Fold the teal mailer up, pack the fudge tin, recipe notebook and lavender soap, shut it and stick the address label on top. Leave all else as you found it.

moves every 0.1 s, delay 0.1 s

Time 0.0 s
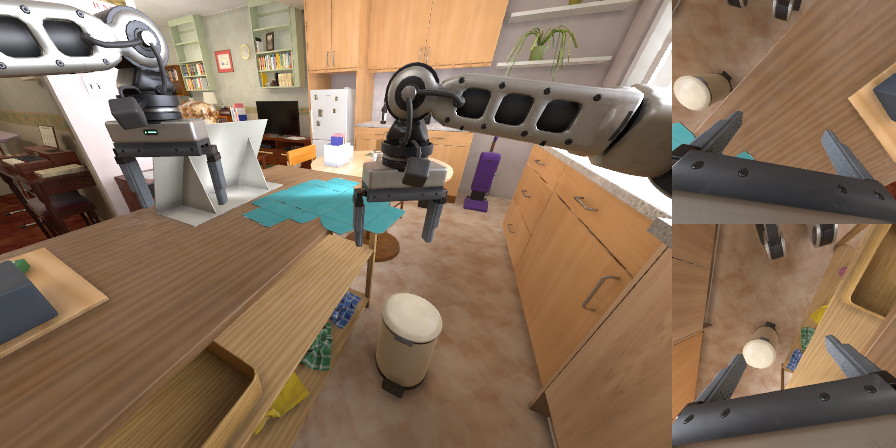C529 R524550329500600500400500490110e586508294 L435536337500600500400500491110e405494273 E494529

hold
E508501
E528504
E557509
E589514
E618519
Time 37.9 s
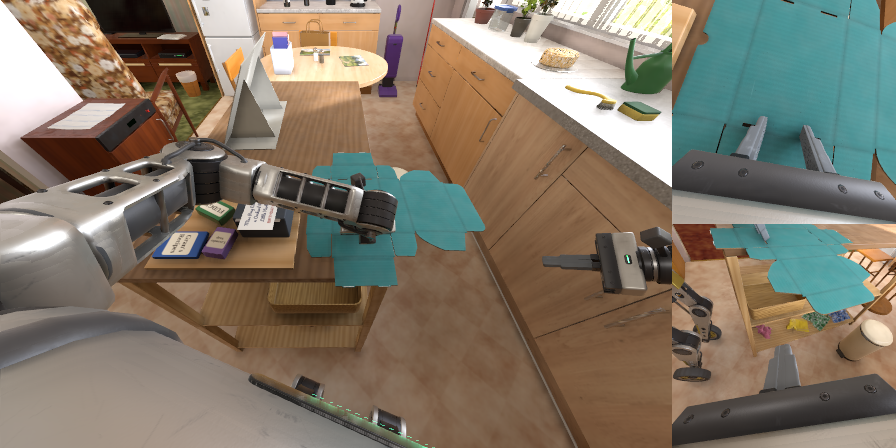C551 R617609313430560539525470592000e619546237 L515612336500586551600500500047e445552320 E519550

L498504473
L499504472
L500504472
L500504473e508504498
L500504473e510499500
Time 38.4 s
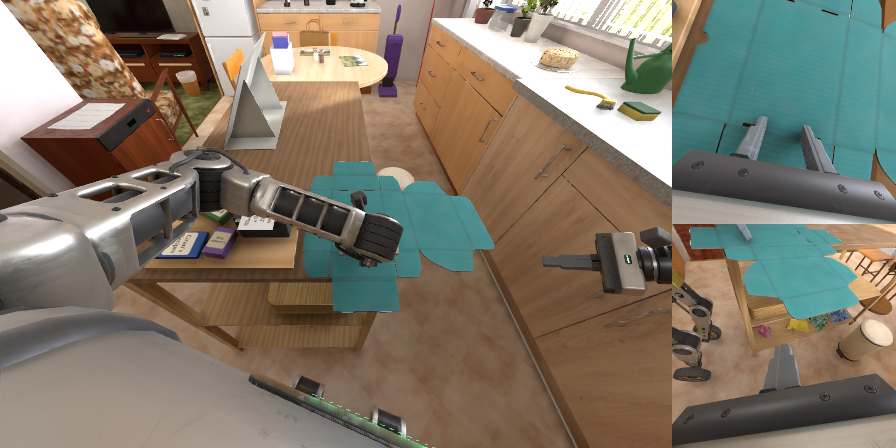C551 R617609313430560539525470592000e619546237 L515612323501586551600499499047e447555319 E519550

L500504472e513496501
L499504474e514494502
L499504483e510493502
L499504492498500501500e505494502
hold
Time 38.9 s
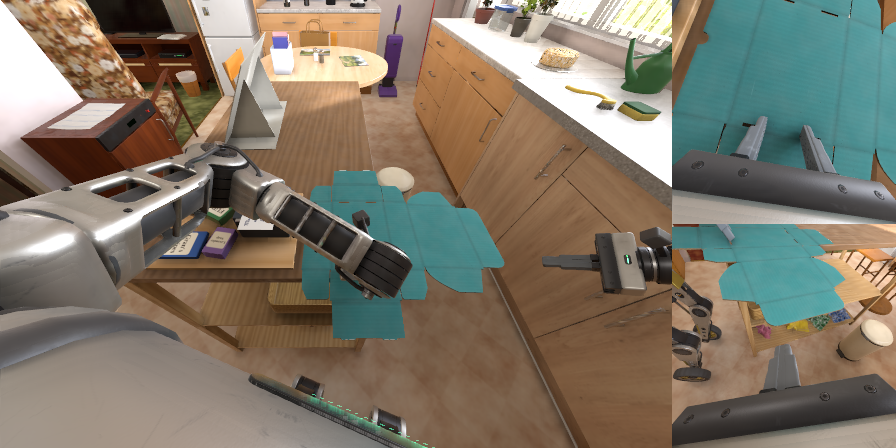C551 R617609313430560539525470592000e619546237 L515612312501586551600500499047e453552320 E519550

hold
hold
L500500500500500500500
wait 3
R487512505 L500500501500500500510
R474524510 L500500501500500500504
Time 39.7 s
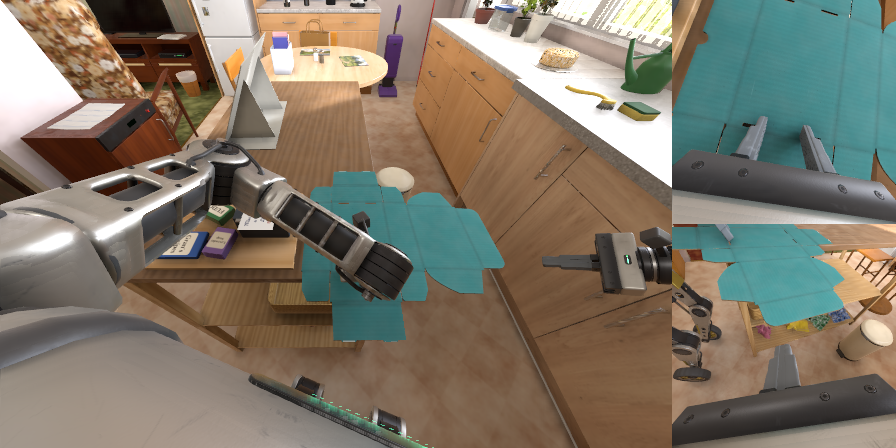C551 R615611314430560539525469592000e618547237 L515612312500586551600500499053e453551320 E519550

R468529512
R470526511
R472517508
R476508505 L500499500
R487503502500500500500 L500490499499501500500e502485505
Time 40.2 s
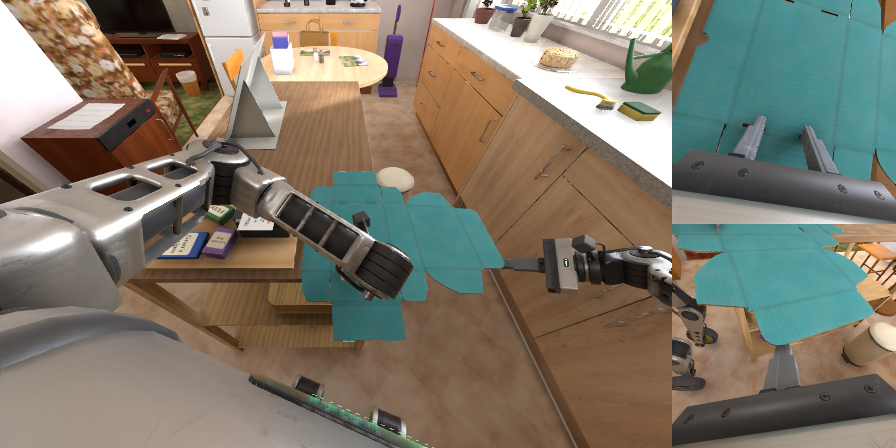C551 R599622319430559539525469592000e616553239 L515612312500586551600500499051e453551320 E519550

L499481498e504479506
R499500499 L500485498e503485504
Le501496501
R500500500
L500500500
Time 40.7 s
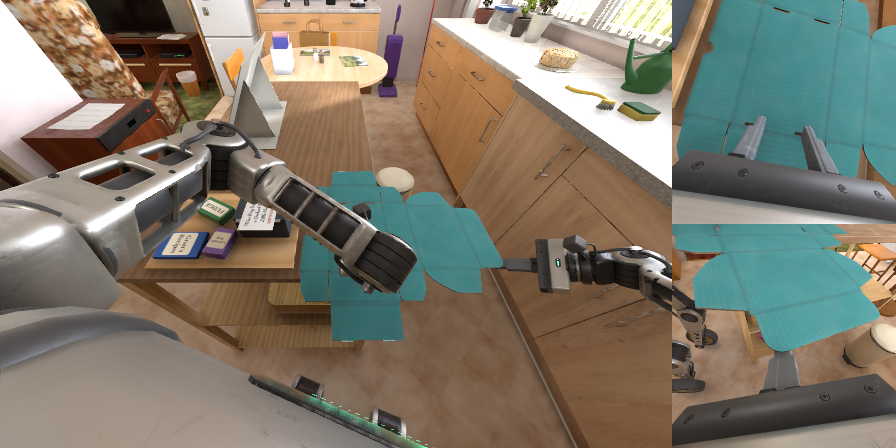C551 R598622319430559539525470592000e616553239 L514606312501587550600500498051e454545322 E519550

hold
hold
L492503505490502493460
L484505509481504485460
L479505511477504481466
L480504509477505481500
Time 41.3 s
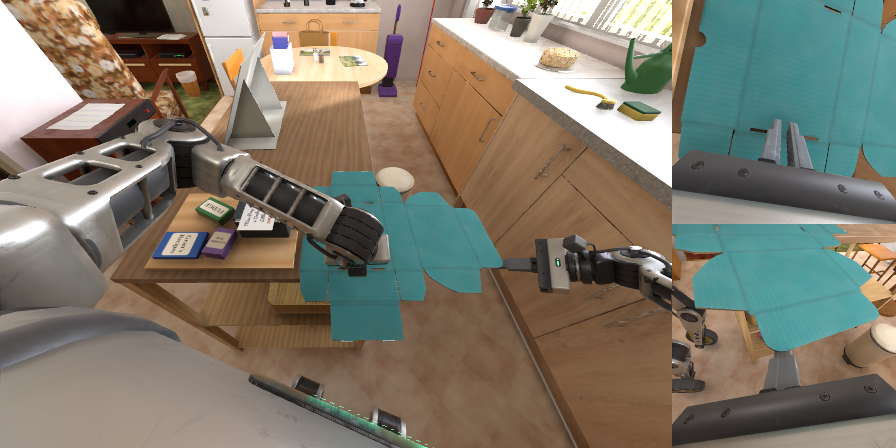C551 R598622319430559539525470592000e616553239 L509608315518594529598482496000e432544321 E519550

L481503509477505481500
L482503510479504482500
L489506507487502488500e472496486
L497511503496501495500e492501495
L501514500e502504500
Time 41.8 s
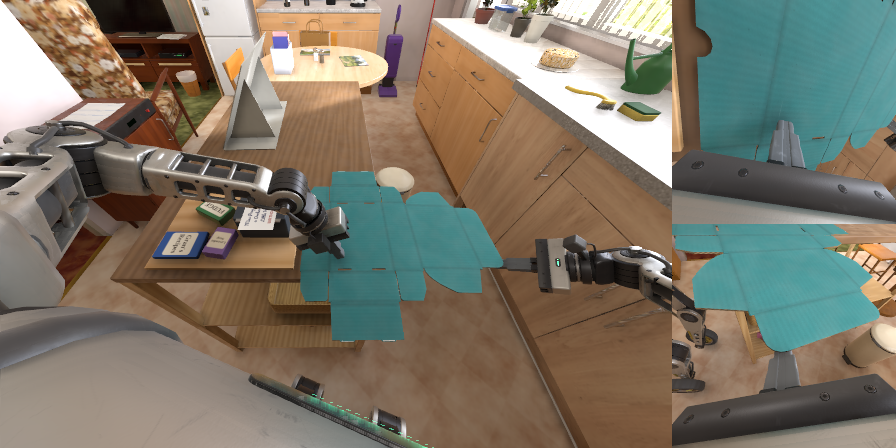C551 R598622319430559539525470592000e616553239 L502611319542591500591458500000e409542313 E519550

R500496500 L500514500500500500500
R496474500 L499512500
R492450501
R486437501e517465479
R481436501e513467482
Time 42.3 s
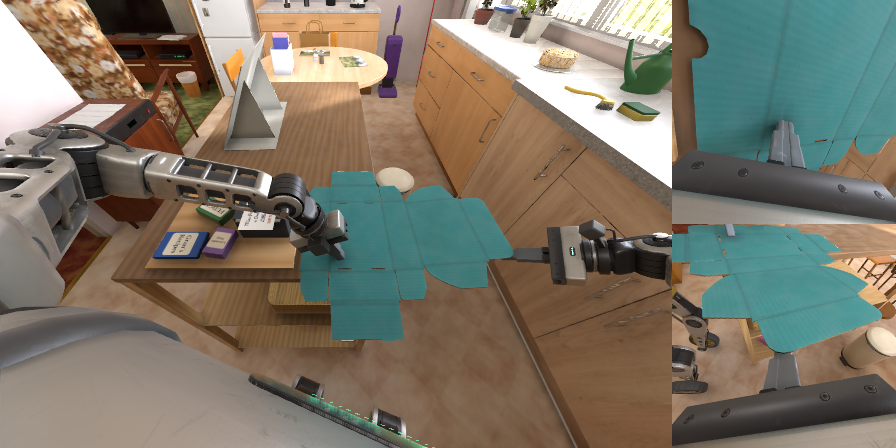C551 R596608319430560539525469592000e619547235 L502612319543590500590457499000e409543313 E519550

R475439501e509472485
R470443502e506476490
R464447501e504479494
R458451501e503480496
R449461501
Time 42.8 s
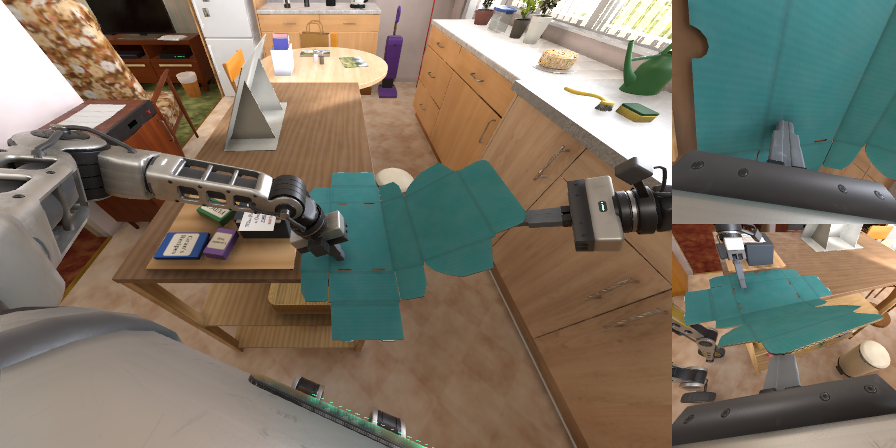C551 R578574319430560539525469592000e624529227 L502613319543590500590457499000e409543313 E519550

R444472501
R440489502
R440507503
R447527503
R455544504
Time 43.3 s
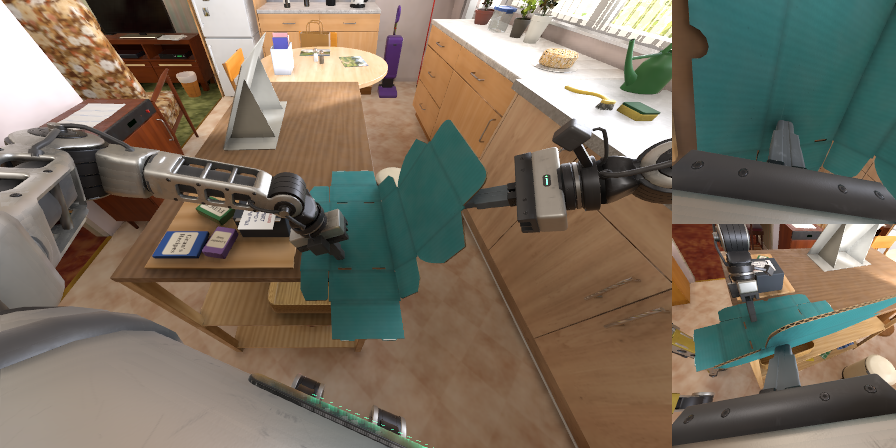C551 R548572320430560539525469592000e622527237 L502612319543590500590457499000e409542313 E519550

R467553503e489516526
R478556502e489520521
R487552501
R490543501
R484531501
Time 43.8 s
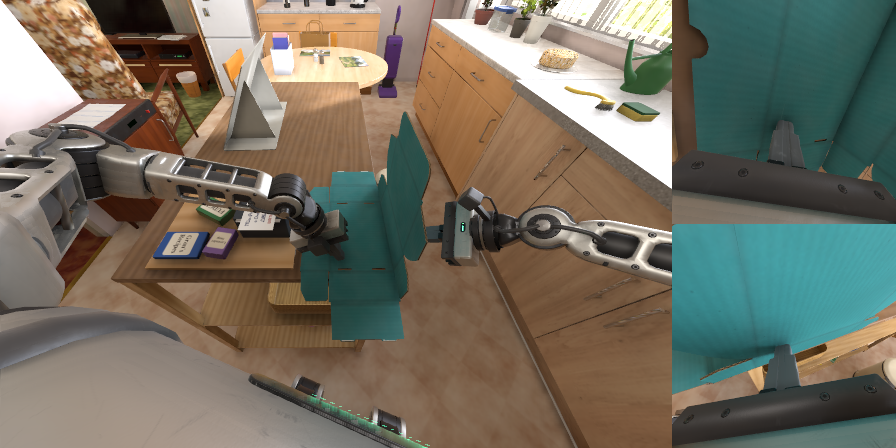C551 R535597321429559539525469592000e616538248 L502612319543590500590457499000e409543313 E519550

R474521501
R467515501
R469513500
R480506500
R490501500 L500511499
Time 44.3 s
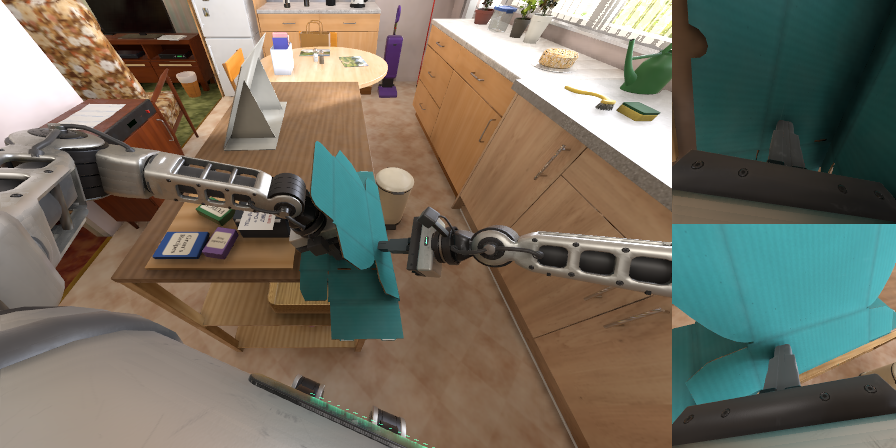C551 R523604321430560540526469591000e609535260 L502612319543590500590457499000e409543313 E519550

R507497500
R525493499
R541494494
R548495489
R549496483
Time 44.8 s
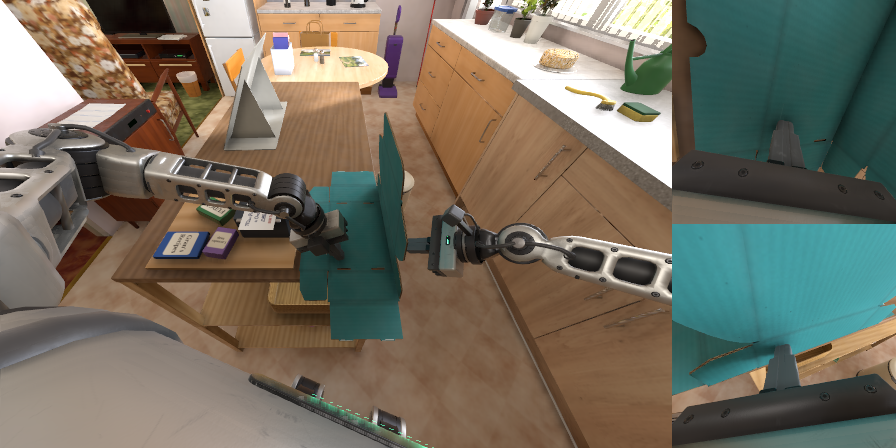C551 R538601318430559539525469592000e618541244 L502612319543590500590457499000e409543313 E519550

R549497479
R549497475e514496455
R543497471499499499500e511490459 L500511499499500501500
R518496466495497491500 L500510499499500497500
R491495462490496482500 L500509499499500493500
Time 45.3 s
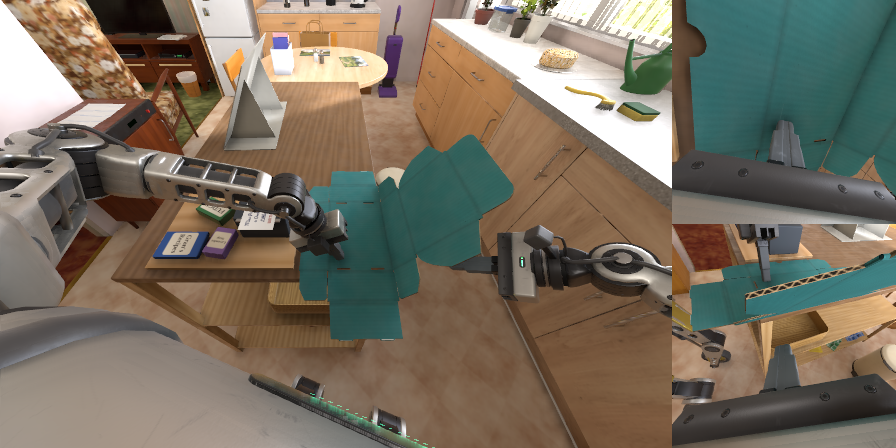C551 R559599302432564536522471593000e624537222 L502612319545589500589455499000e408543313 E519550

R479493461489496478500 L500508499500500491500
R479493461489496478500 L501507499500500491500
R480492461488495478500 L501506499499500491500
R482492464489496479500 L501505499499500492500
R489495477493498486500 L500506499500500495500
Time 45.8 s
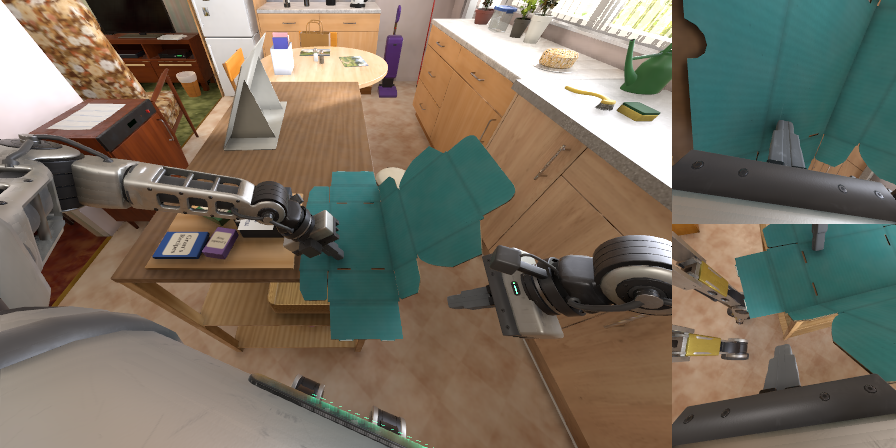C551 R548595281462591516505485599000e624527229 L502612319561579500579439499000e402544307 E519550

hold
hold
hold
R499501501500499500500
hold
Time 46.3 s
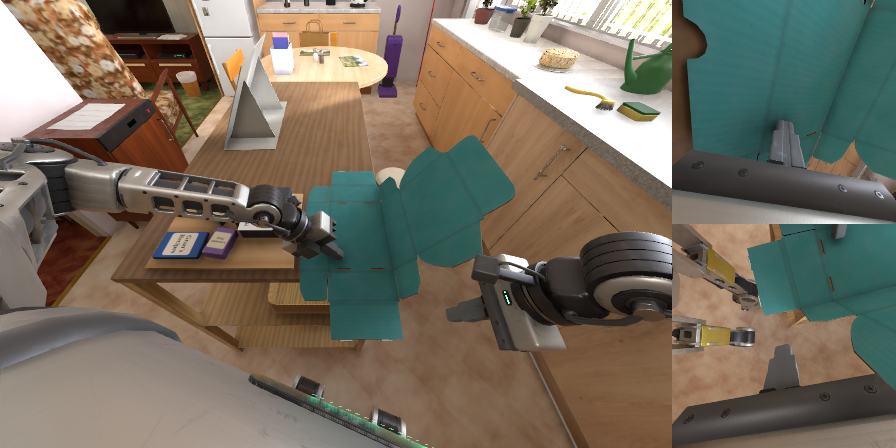C551 R547594279466593513504487599000e623526232 L502612319563578500578437499000e401544307 E519550

R488499500499500497540
R467497501497500491540
R454497509495499488540e461489580
R453501521495499490540
R460506533496499494540
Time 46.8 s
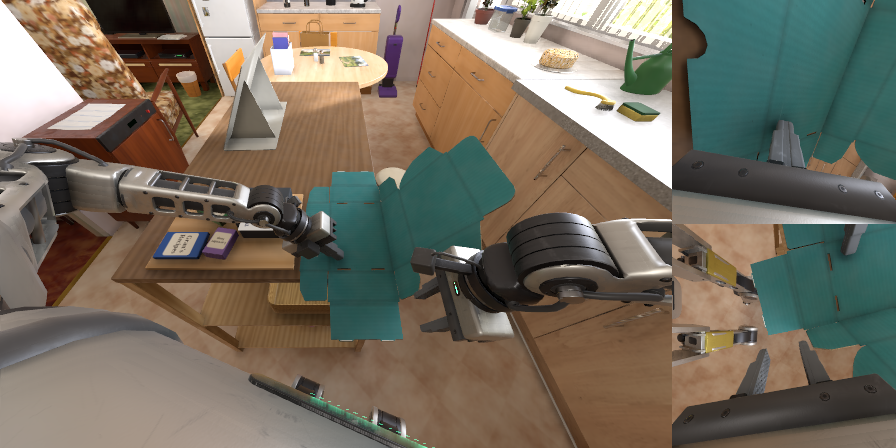C551 R530594283480598507501493600070e609524260 L502612319563578500578437499000e401544307 E519550

R469510542496499499540
R476512549497500502500
R480513552498500503500
R483515553498500503500
R487517552
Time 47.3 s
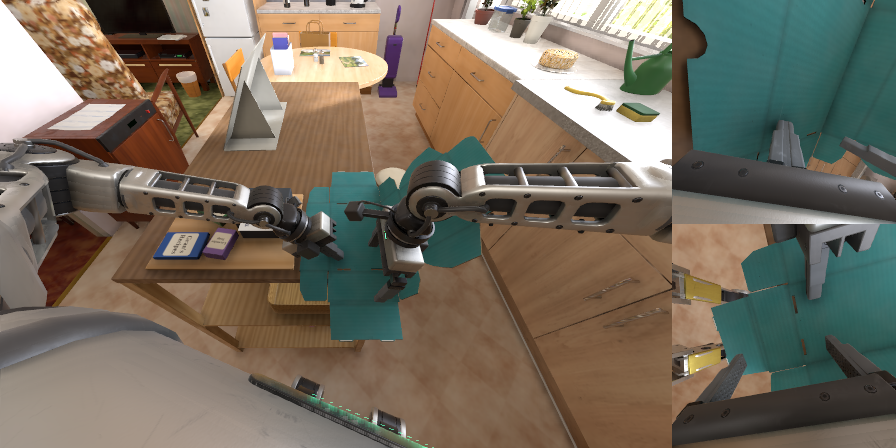C551 R517601309479598501501500600110e591530276 L502612319563578501578437499000e401544307 E519550

R492519549500499502500
R497521547500499501500
R500521536
R501518518
R502516506
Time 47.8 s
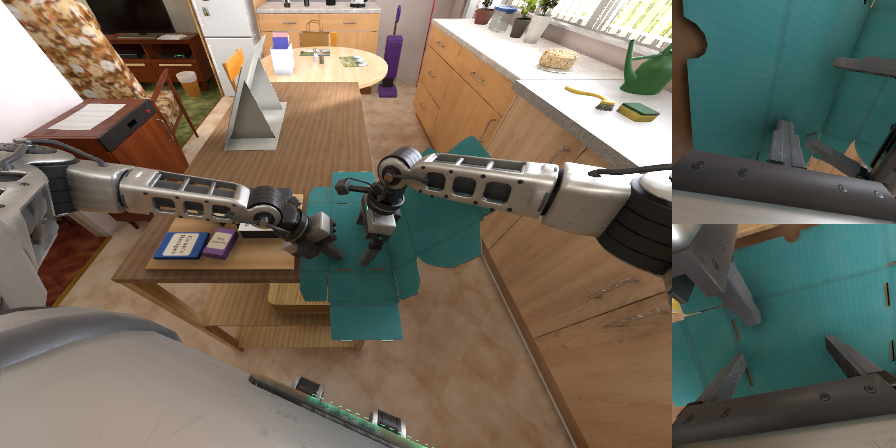C551 R514611328478598499500501600110e578538282 L502612319563578500578437499000e401544307 E519550

R502516501
R501513501 L499500497
L496488493
R502512494 L486484485500499504500
R502512484 L471491477502498508500
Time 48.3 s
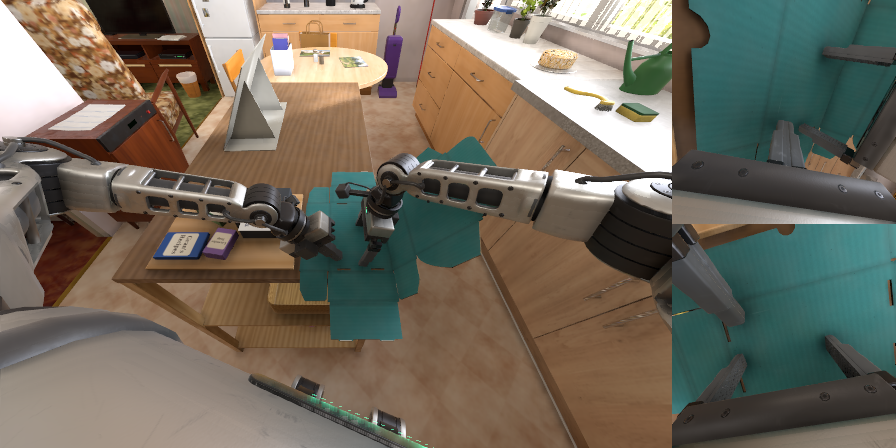C551 R514613329477597501501500600109e578540282 L499608315560580501580440499000e398542305 E519550

R501512473 L461499470504498510500
R501512468 L457502467504498511500
R501512468 L457504473503498509500
R501512469e512499495 L457509483502498505500
R501512475 L467510491
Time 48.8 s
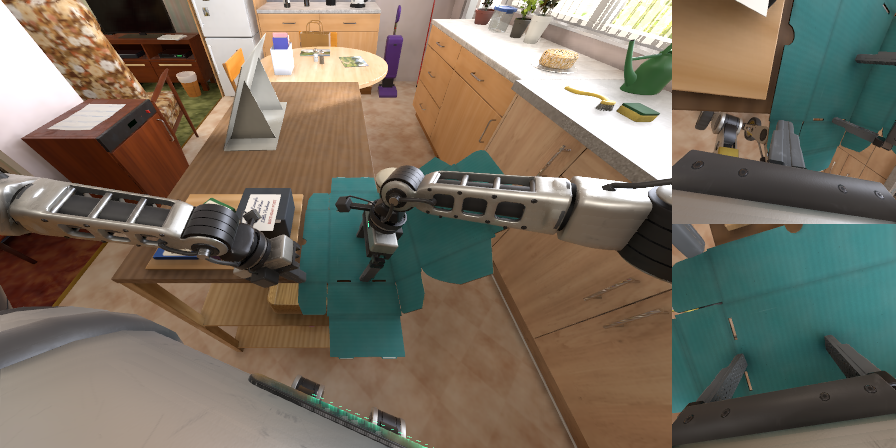C551 R514612317477597501501500600108e585537279 L476609302547588509588453499000e383535289 E519550

R501512489 L485505496
R502512498
R502512499
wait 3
L500501502
L500501503
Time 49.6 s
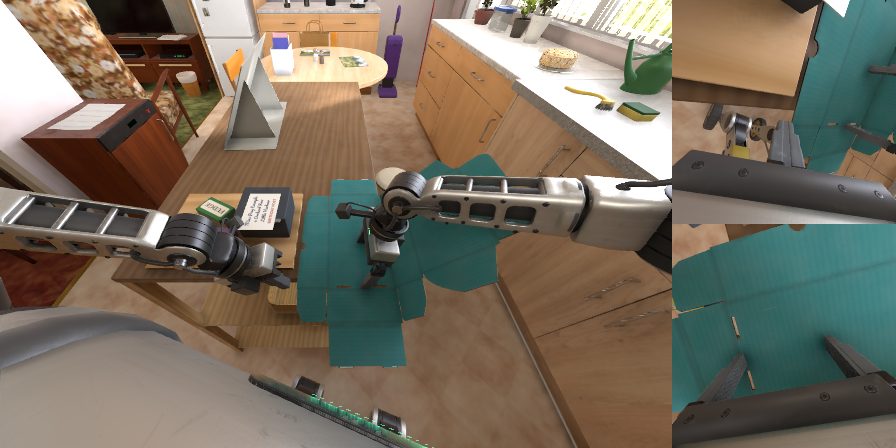C551 R514612315477597500501500600109e585537279 L472610301547588509588453499000e381533286 E519550

hold
hold
hold
L503509502504498501500
R502512500 L506517503507496501500
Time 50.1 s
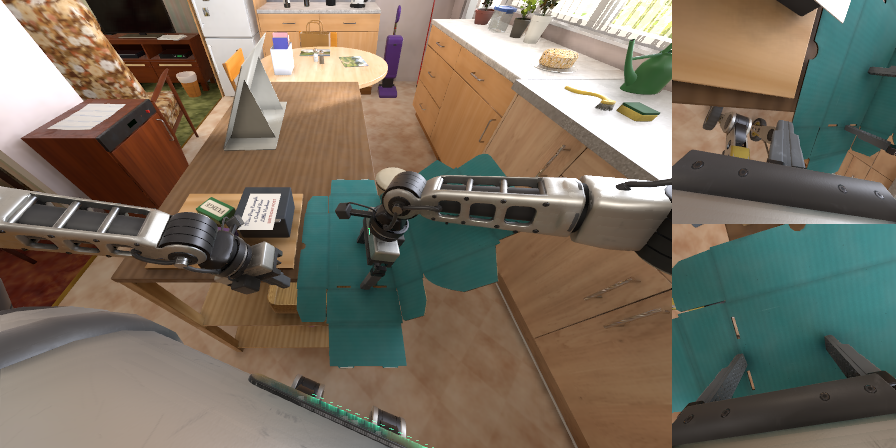C551 R514612315477597500501500600109e585537279 L473612302546588512588453499000e382534287 E519550

L508518501505497500500
L508514501
L508502501499500500500
L508489501496502500500e503495507
L508481501491505500500
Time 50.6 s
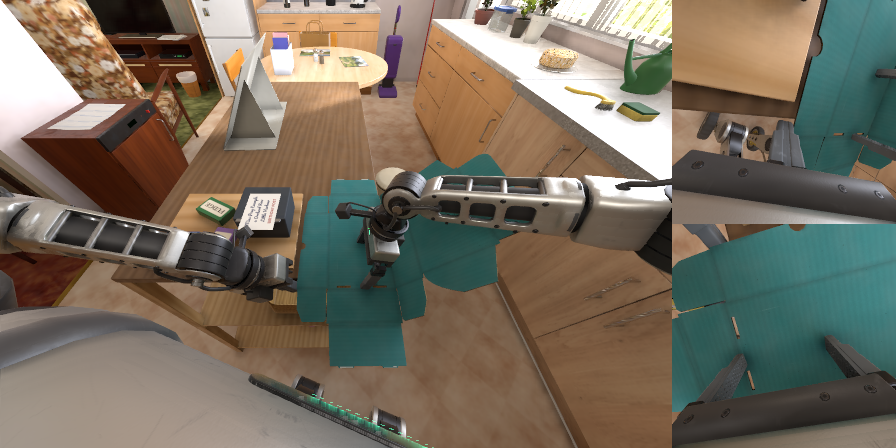C551 R514612315478597500501500600109e585537279 L477615302546588514589454500000e385538292 E519550

L512477502486508499500
L520475502487507498500
L527474502491505497500
L534479502497503496500
L539486502501500494500
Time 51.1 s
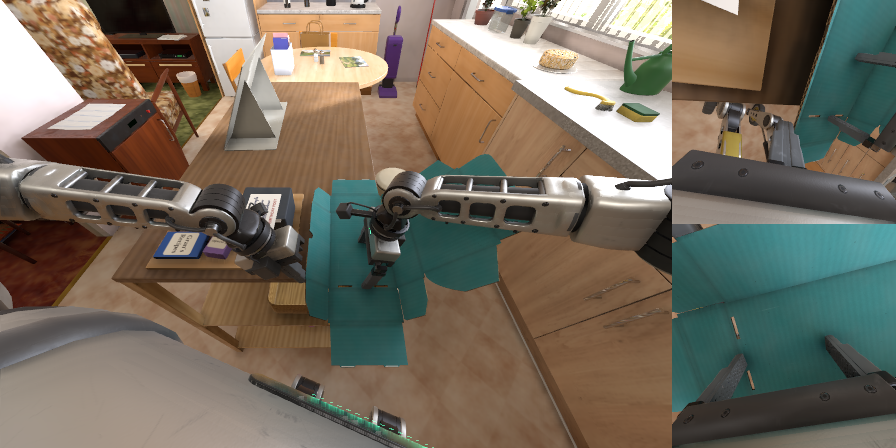C551 R515612315478598500501500600109e585537279 L486603302547588494588453499000e390536299 E519550

L539497502503498490500
L538508502504497486500e517516513
L532517501503498489500
L525522501501499495500
L515517501500500498500
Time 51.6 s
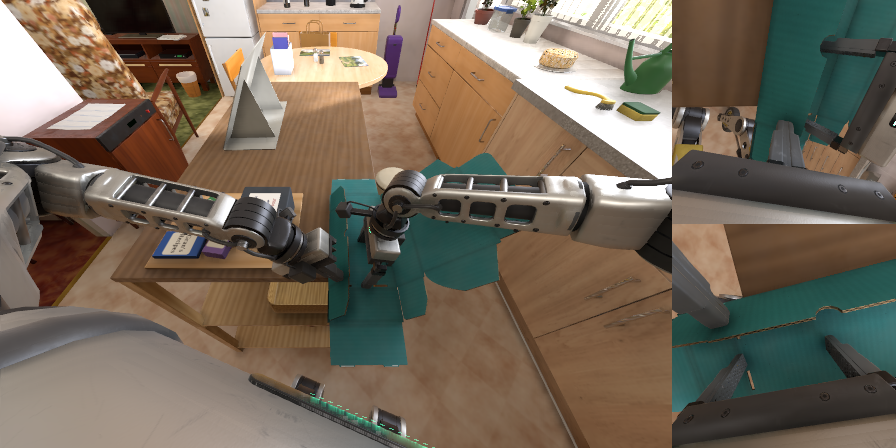C551 R515612315478598500500500600109e585536279 L503606302561579500579439500000e400544306 E519550

L506509501500500501500
L496499501499500510500
L484487501498500520500
L476482501498501525500
L473482501497502526500
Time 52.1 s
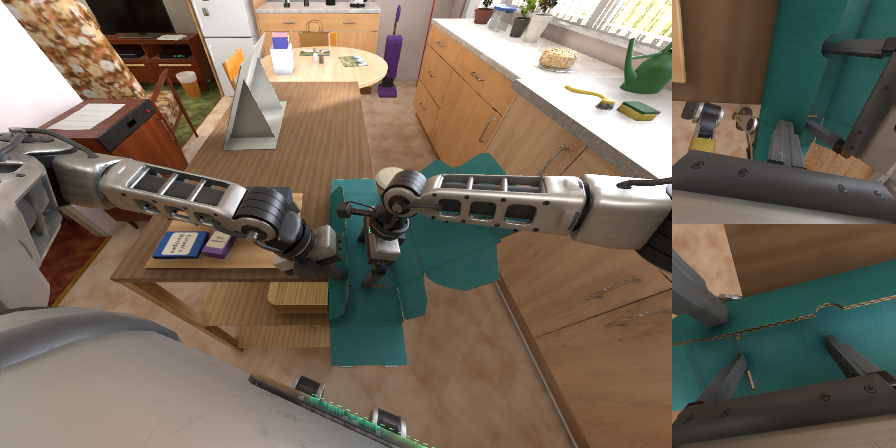C551 R515612315478598500500500600109e585536279 L497601302541591498591459500000e404540311 E519550

L469480500496501525500
R500512499 L465476503496501523500e508475508
R500512506 L473480523499500517500
R500512515 L486487547503500510500
R500512523 L494492560504500505500
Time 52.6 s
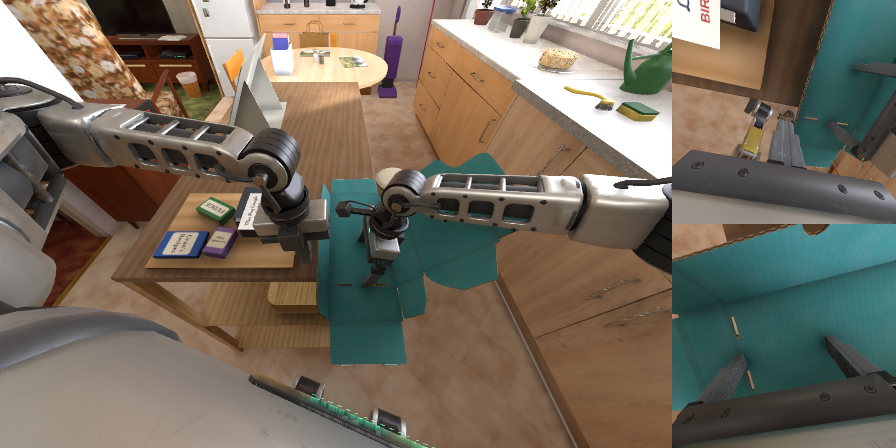C551 R514612318478598500500500600109e584537280 L484591312508600497600492500000e408530315 E519550

R501512526 L498494563504500504500
R502512525 L500495562503500503500
R503512523 L502498562503500503500
R503512513 L504499562503500502500e521494511
R502512501 L506499561503500502500
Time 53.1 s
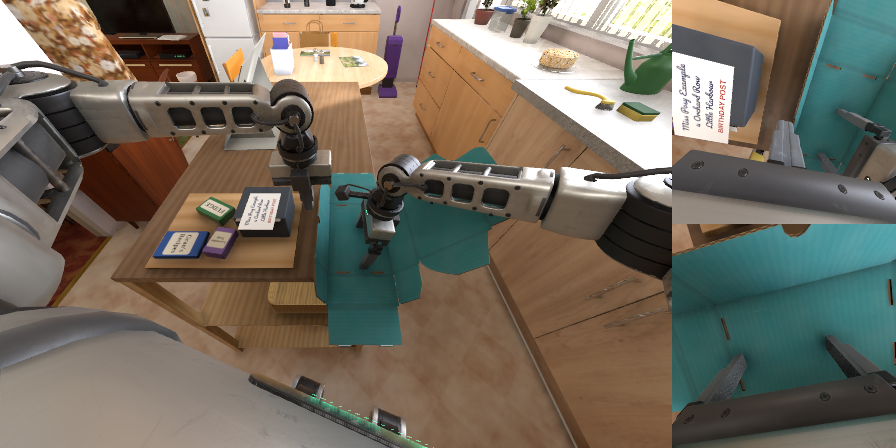C551 R514612327478597500500500600110e579538282 L485589344502600503600498499000e416528319 E519550

L512499559504500502500
L521500555505500502500
L532500546507500501500
L539501537508500500500
L529501522
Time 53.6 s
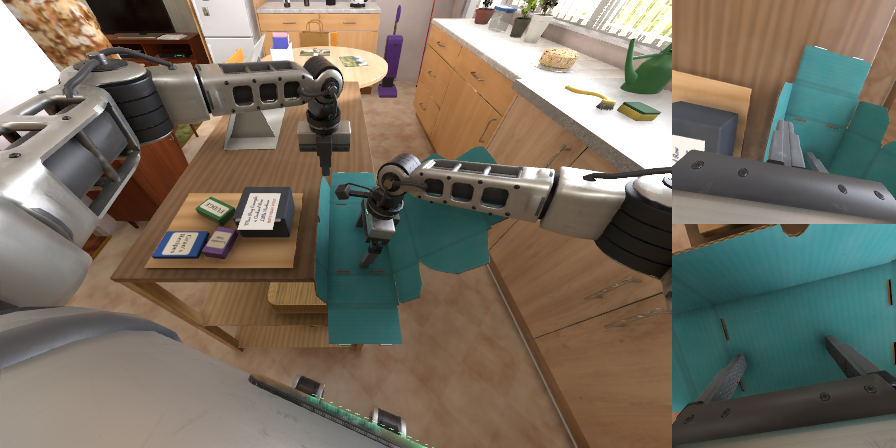C551 R514612327477597500500500600110e579538282 L498588370500599512600500500000e437528325 E519550

L513501509
hold
L500502501501500500500
hold
hold
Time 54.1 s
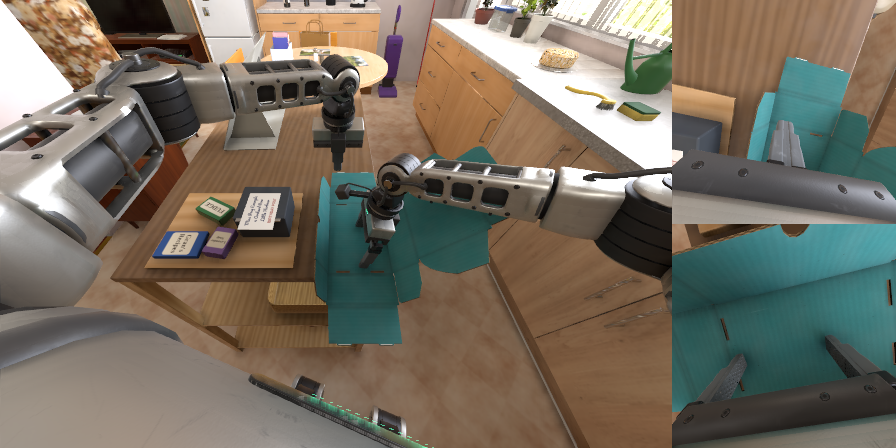C551 R514612327477597500500500600110e579538282 L501588372500599514600500499000e441528325 E519550

hold
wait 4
L521507504500500495540
L542513507500500489540
L551516508500500487540
L550515509501500487540
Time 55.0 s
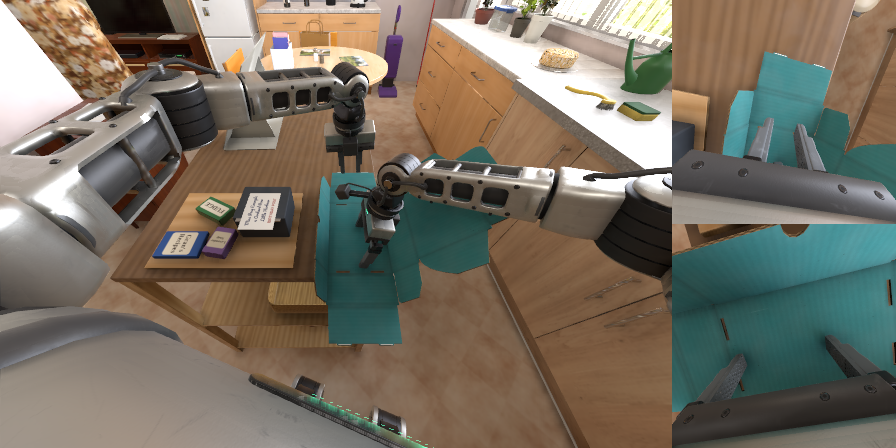C551 R514612327477597500500500600110e579538282 L515592374512598514599488500040e449532325 E519550

L550515509501501487540
L548517510501501488500
L536528509501500492500
L518536507500500497500
L492521502495501501500
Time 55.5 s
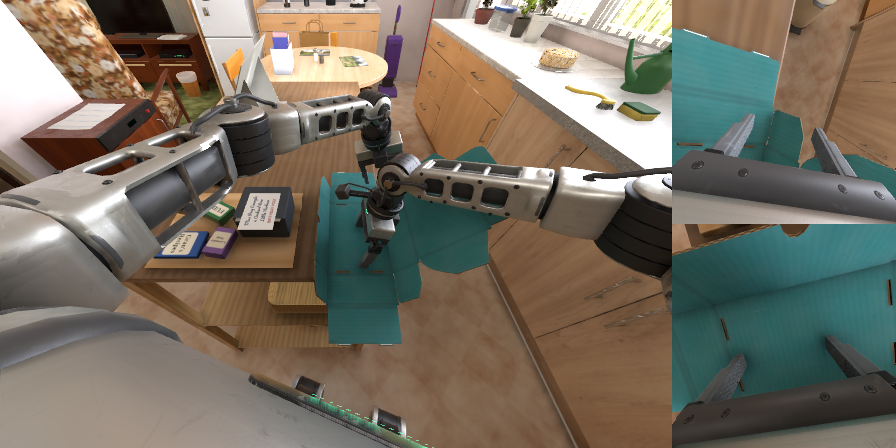C551 R514612327477597500500500600110e579538282 L535605378528595514596472499080e469541320 E519550

L472498495491503503500
L464488485489503504500
L465493471488503505500
L475498462491503505500
L483504459493502505500
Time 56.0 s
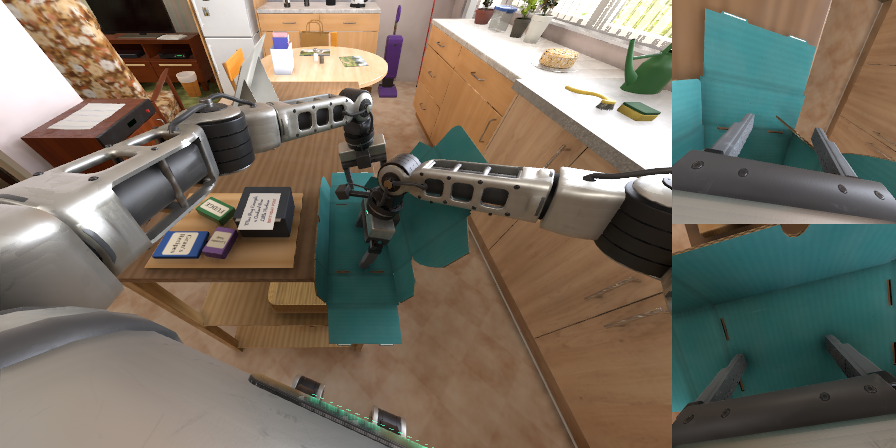C551 R514612327477597500500500600110e579538282 L520601367522597496597478499080e453539324 E519550

L495512462491502505500
L504518468489502506500
L509518479492502505500
L508510491496501502500
L500488503500500500500
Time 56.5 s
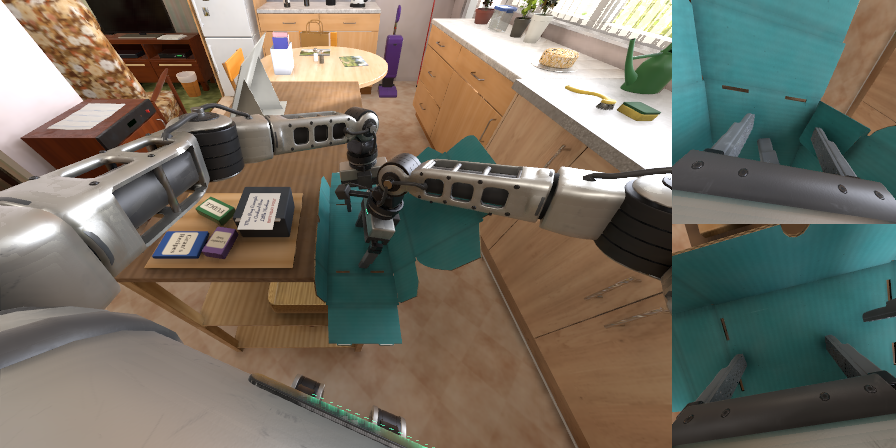C551 R514612327477597500500500600110e579538282 L521608353515598483599485499080e453543323 E519550

L493467512503500498500
L491454521507499496500
L488455524508499496500
L468474524506499501500
L445496524504499506500
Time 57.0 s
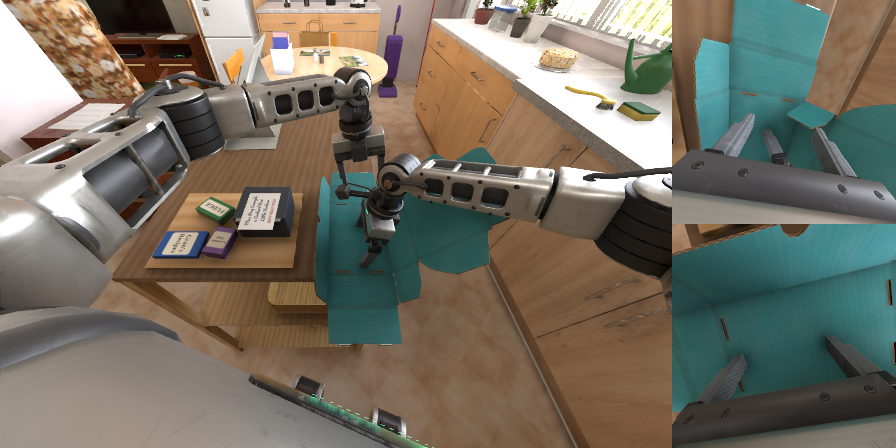C551 R514612327477597500500500600110e579538282 L513589363518598494598482498080e444533325 E519550

L433507524503499509500
L432507523503500509500
L433507523502500509500
L437510521502500509500
L461525514502500506500
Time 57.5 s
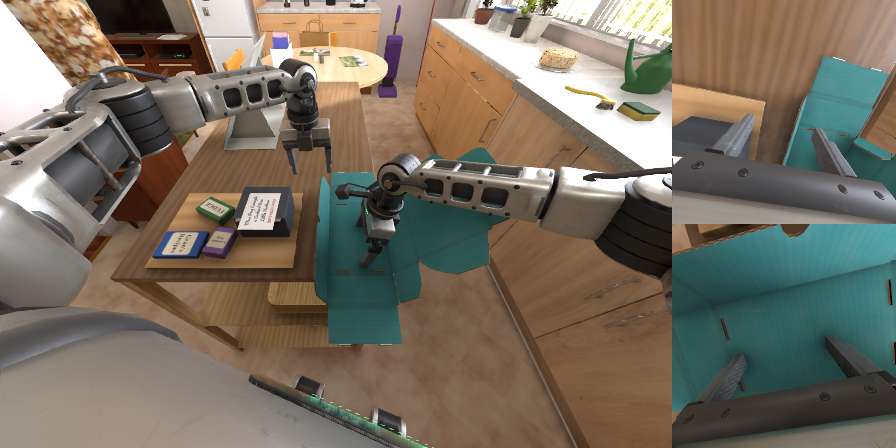C551 R514612327477597500500500600110e579538282 L477592375502600499600498499080e427532323 E519550

L490537505
L517525499498500501500
L533504496496500500500
L538495487496500500500
L533497476496500500500e514496504
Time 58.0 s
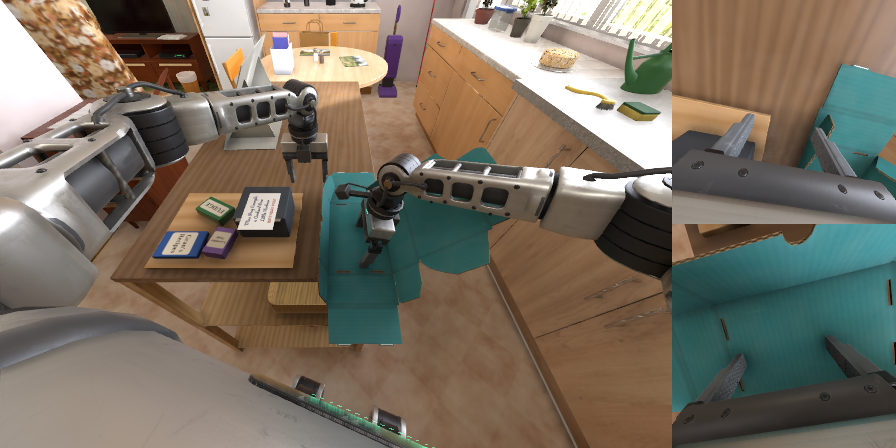C551 R514612327477597500500500600110e579538282 L484601374500600496600500499080e435536324 E519550

L523502467496500500500
L512508463495500500500
L499514465493500500500
L490518471491500500500
L487515482493500500500
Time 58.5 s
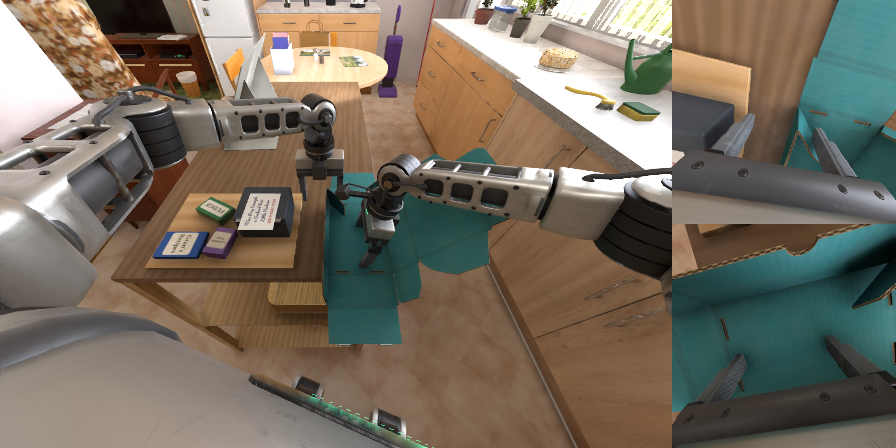C551 R514612327477597500500500600110e579538282 L489605356500599486600500499080e431538323 E519550

L489506492
L499488503500501500500
L509471513503501500500
L514461521506500500500
L514461523507503499500
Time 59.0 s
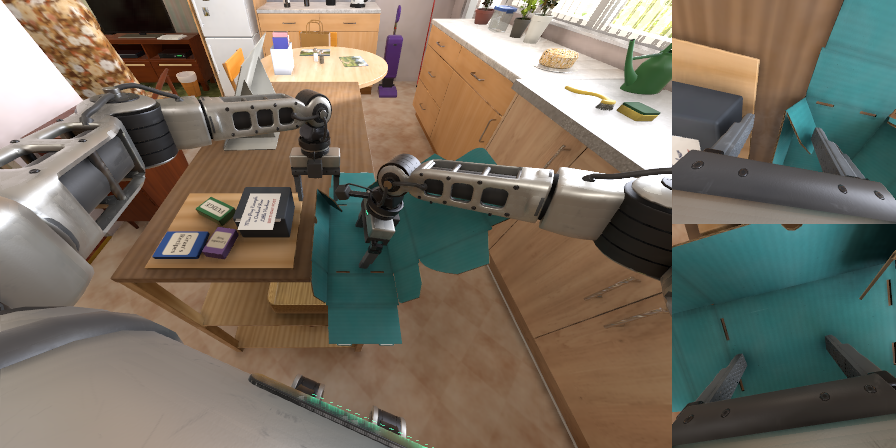C551 R514612327477597500500500600110e579538282 L489596358500599488600500499080e431534323 E519550

L515476516506519495500
L517494507505537490500
L518503503506545488500
L518503503507547488500
L519502503509547489500
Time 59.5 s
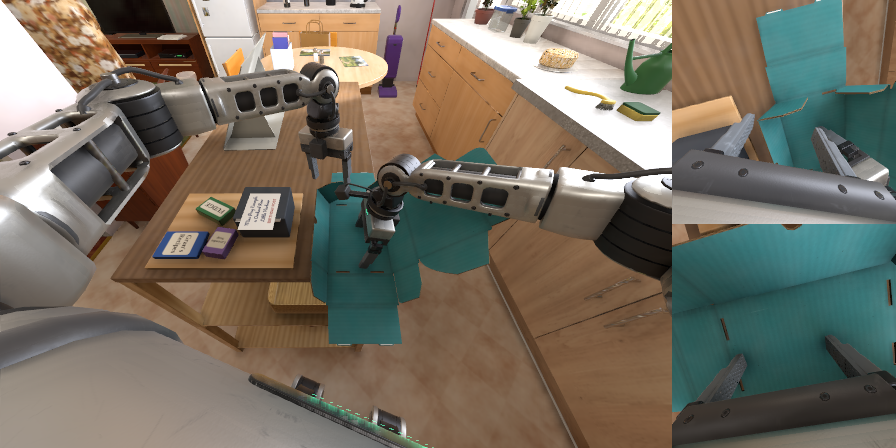C551 R514612327477597500500500600110e579538282 L498590363513599496578487439080e433533324 E519550

L519503503510546489500
L518503503512546489500
L518505503513544490500
L518517502511534493500
L519530501507523495500
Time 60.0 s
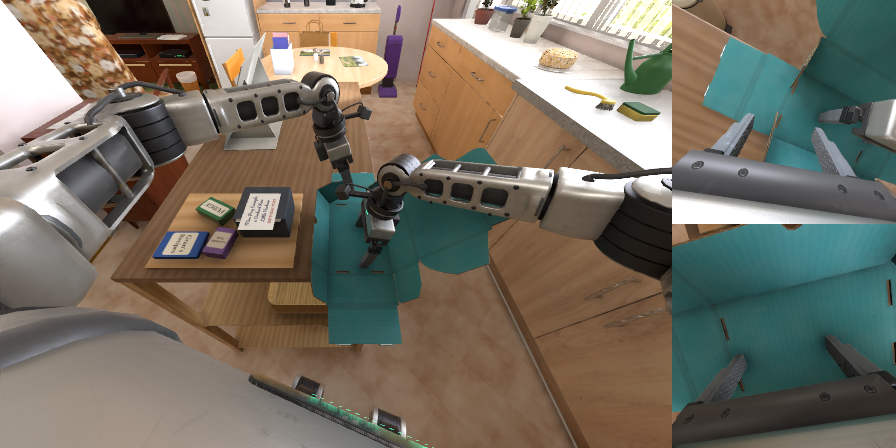C551 R514612327477597500500500600110e579538282 L508594364529596500509497400080e433537323 E519550

L518541501503512497500
L515544501
L510534501501500500500
L506521501
L504514501
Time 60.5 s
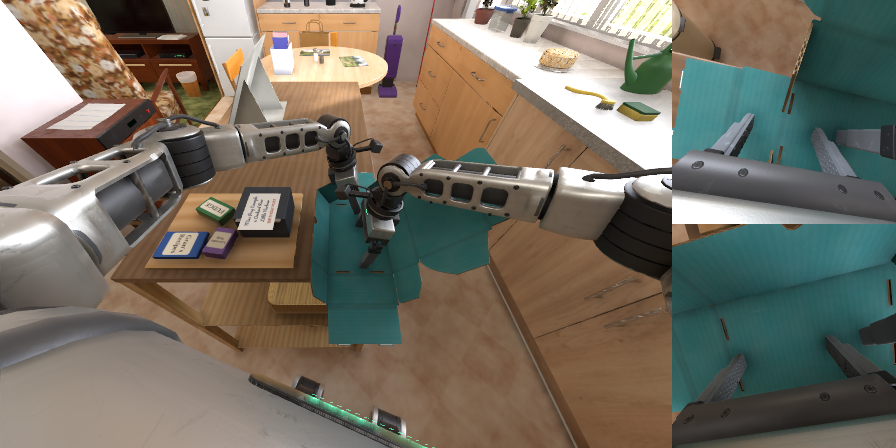C551 R514612327477597500500500600110e579538282 L515612363531595500499500400080e441546322 E519550

R502510498 L504513500
R502500498 L503513500
R502488498
R502476500 L502513500
R501473501
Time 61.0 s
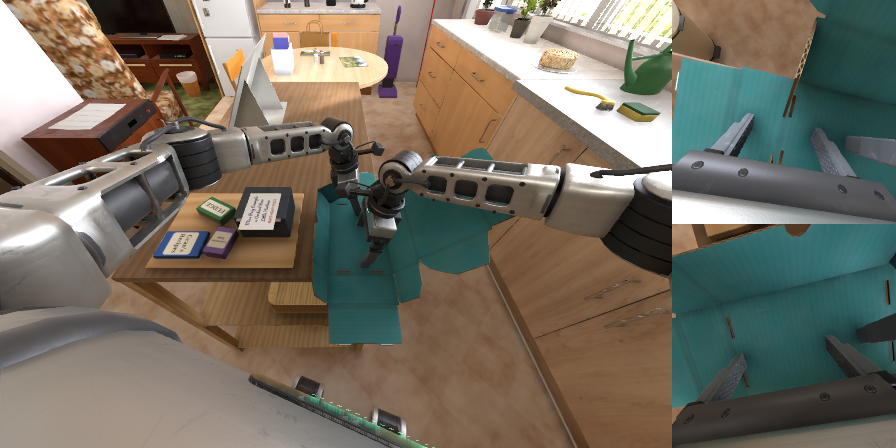C551 R515607327478598500500500600110e581535282 L516612364530595500498500400080e442546323 E519550

R501484502
R501495502
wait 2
L503513500
hold
R501502503
hold
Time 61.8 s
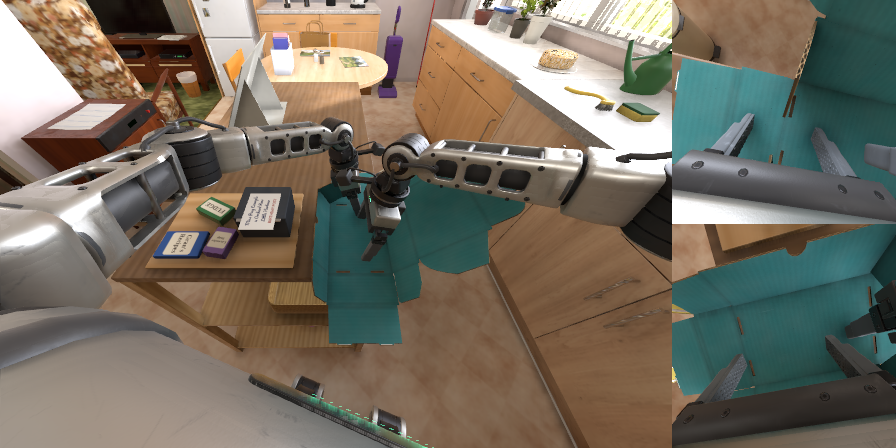C551 R515602327478598500500500600110e581533282 L516612364530595500498500400080e443546323 E519550

R501502503
R501502502
hold
hold
R492482489503491498460
